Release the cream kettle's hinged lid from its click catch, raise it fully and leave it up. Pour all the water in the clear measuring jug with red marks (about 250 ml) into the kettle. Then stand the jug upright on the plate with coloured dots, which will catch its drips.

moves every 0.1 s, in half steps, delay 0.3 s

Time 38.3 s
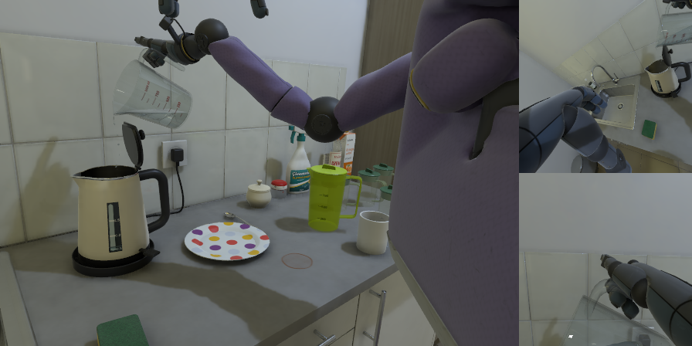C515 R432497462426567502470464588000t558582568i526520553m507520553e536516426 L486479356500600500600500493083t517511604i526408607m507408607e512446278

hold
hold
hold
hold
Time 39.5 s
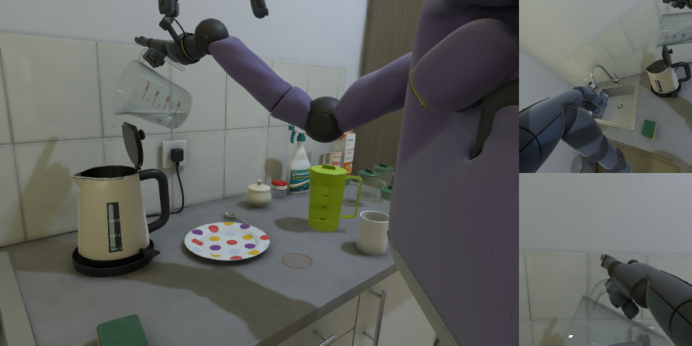C515 R432497462426567502470464588000t558582568i526520553m507520553e536516426 L486479356500600500600500493083t517511604i526408607m507408607e512446278

hold
hold
hold
hold
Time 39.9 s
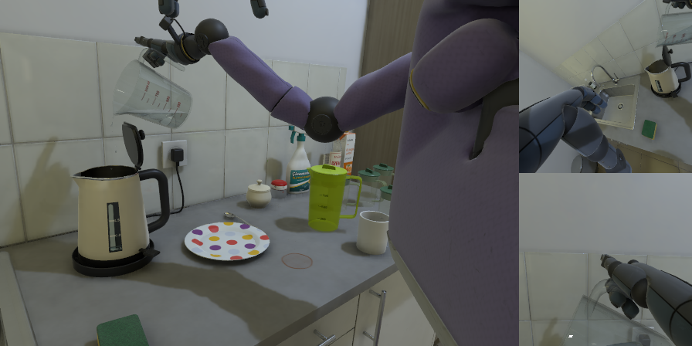C515 R432497462426567502470464588000t558582568i526520553m507520553e536516426 L486479356500600500600500493083t517511604i526408607m507408607e512446278

hold
hold
hold
hold
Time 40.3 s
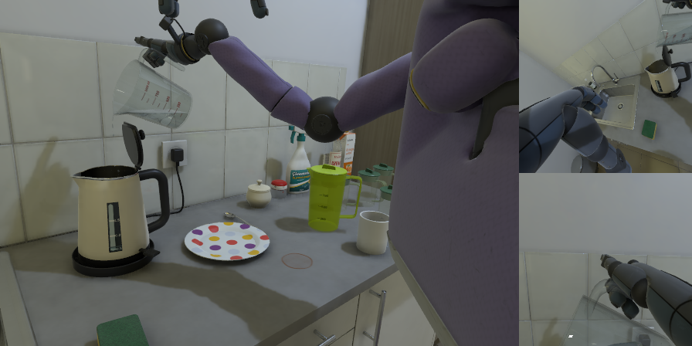C515 R432497462426567502470464588000t558582568i526520553m507520553e536516426 L486479356500600500600500493083t517511604i526408607m507408607e512446278

hold
hold
hold
R504494495501500497500
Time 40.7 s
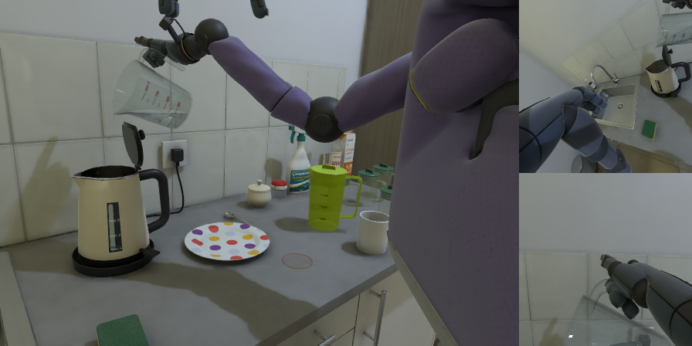C515 R432497462426567502470464588000t558582568i526520553m507520553e536516426 L486479356500600500600500493083t517511604i526408607m507408607e512446278

R501494494502500496500
R501492494502498496500
R501492494502498496500
R502492496504498495500
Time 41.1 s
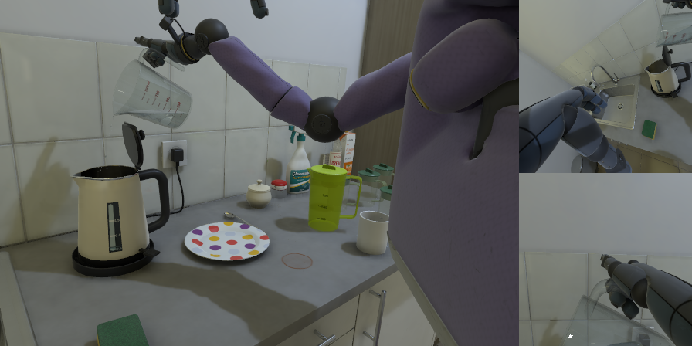C515 R432498462426567502470464588000t558582568i526520553m507520553e536516426 L486479356500600500600500493083t517511604i526408607m507408607e512446278

R502494496
R502494496502498496500
R501494494502496496500
R502492496502496496500
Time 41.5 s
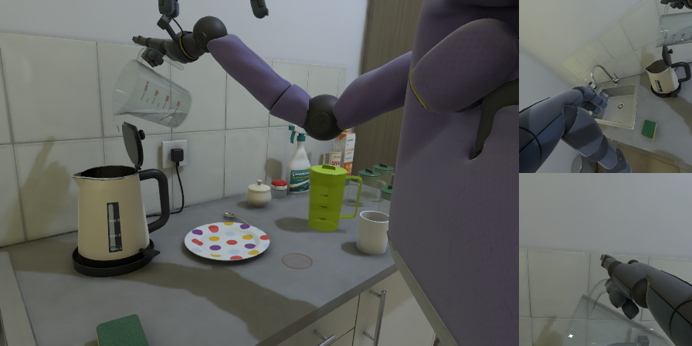C515 R432497462428569503468463587000t558582568i526520553m507520553e535515427 L486479356500600500600500493083t517511604i526408607m507408607e512446278

R502494496502498496500
R501494494502498496500
R501496494504496495500
R502494496
